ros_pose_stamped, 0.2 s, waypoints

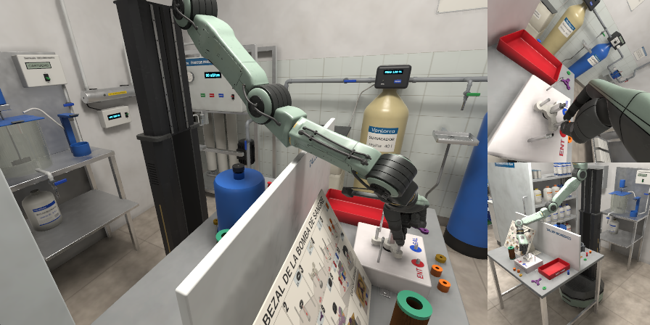R 739 -78 131, 21 -2 -98, 27 96 4, 0, tips 20 45 148, 22 66 150, 8 54 76, -14 52 67. Base. Camera 633 -714 576, -46 80 -38, 88 48 -5
pose: {position: {x: 0.7389, y: -0.0781, z: 0.1307}, orientation: {x: 0.140, y: 0.985, z: 0.007, w: 0.104}}
gripper: {position: 0.0000}
thumb: {thumb_x: 0.0200, thumb_y: 0.0445, thumb_z: 0.1477}
index: {index_x: 0.0220, index_y: 0.0660, index_z: 0.1496}
middle: {middle_x: 0.0083, middle_y: 0.0539, middle_z: 0.0760}
ring: {ring_x: -0.0136, ring_y: 0.0517, ring_z: 0.0672}
base: {forward: 0.0000, left: 0.0000, turn_left: 0.000}

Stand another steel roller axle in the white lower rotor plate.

pose: {position: {x: 0.7386, y: -0.0773, z: 0.1265}, orientation: {x: 0.139, y: 0.985, z: 0.006, w: 0.104}}
thumb: {thumb_x: 0.0222, thumb_y: 0.0551, thumb_z: 0.1449}
index: {index_x: 0.0233, index_y: 0.0556, index_z: 0.1457}
middle: {middle_x: 0.0083, middle_y: 0.0531, middle_z: 0.0766}
